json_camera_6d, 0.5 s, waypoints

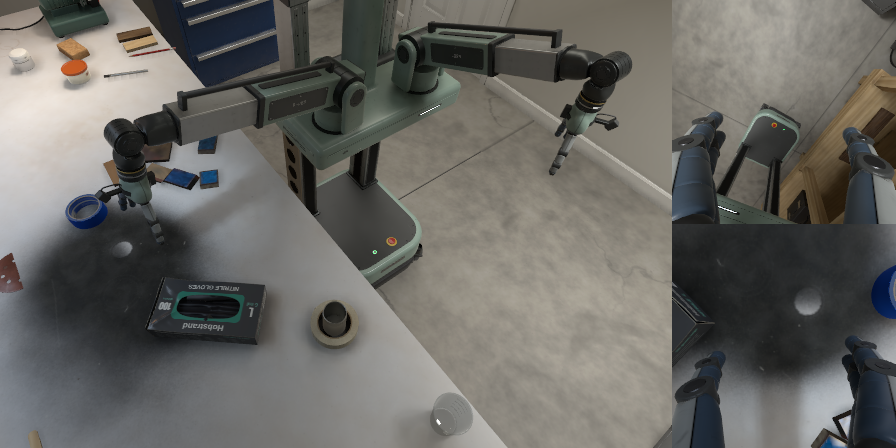R -473 -8 1027, -17 69 70, -71 -58 40, 126, tips 0 -75 146, 12 74 146, -12 74 147. L 586 -193 1100, -2 58 82, -45 73 -52, 126, tips 0 75 145, 12 -74 147, -12 -74 147. Camera 1848, 2 -58 -82
{"right": {"position": [-0.473, -0.008, 1.027], "rotation": [-0.681, 0.435, -0.590, -0.713, -0.577, 0.398], "gripper": 0.126, "thumb": [0.000, -0.075, 0.146], "index": [0.012, 0.074, 0.146], "middle": [-0.012, 0.074, 0.147]}, "left": {"position": [0.586, -0.193, 1.100], "rotation": [0.895, 0.376, -0.241, -0.446, 0.726, -0.523], "gripper": 0.126, "thumb": [0.000, 0.075, 0.145], "index": [0.012, -0.074, 0.147], "middle": [-0.012, -0.074, 0.147]}}

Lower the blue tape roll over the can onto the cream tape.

{"right": {"position": [-0.672, -0.073, 1.099], "rotation": [-0.845, 0.159, -0.511, -0.447, -0.735, 0.509], "gripper": 0.126, "thumb": [0.000, -0.075, 0.146], "index": [0.012, 0.074, 0.146], "middle": [-0.012, 0.074, 0.147]}, "left": {"position": [0.586, -0.193, 1.100], "rotation": [0.895, 0.376, -0.241, -0.446, 0.726, -0.523], "gripper": 0.126, "thumb": [0.000, 0.075, 0.145], "index": [0.012, -0.074, 0.147], "middle": [-0.012, -0.074, 0.147]}}
